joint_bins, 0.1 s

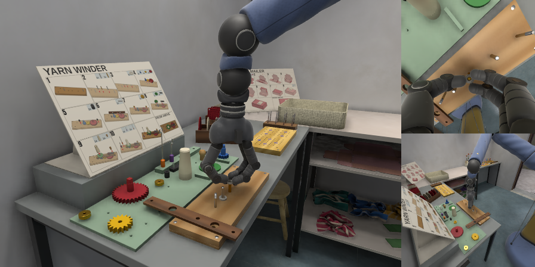R joints -8 119 -14 123 -55 12 -94, 499 -620 50, 1 0 -100, -77 -64 -1, 5, tips 0 -15 159, 15 13 161, -15 12 160. Torso joints 567. Base. Camera 320 -13 373, 38 -88 -29, -92 -39 0

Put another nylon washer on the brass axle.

128 128 128 128 128 128 128 0 128 129 127 128 128 128 128 128 128 128 128 128 128
